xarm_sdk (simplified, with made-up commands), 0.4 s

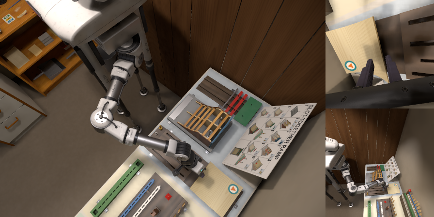R 851 -125 52, 47 6 -88, -88 -10 -47, 27. Base. Camera 871 -258 1106, -35 20 -91, 67 74 -9
arm.set_servo_cartesian([850.9, -124.7, 52.0, -151.8, 0.2, -83.4])
arm.set_gripper_position(209)
base.move(0.0, 0.0, 0.0)

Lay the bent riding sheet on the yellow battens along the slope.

arm.set_servo_cartesian([855.8, -125.0, 42.9, -151.8, 0.2, -83.5])
base.move(-0.1, 0.0, 0.0)
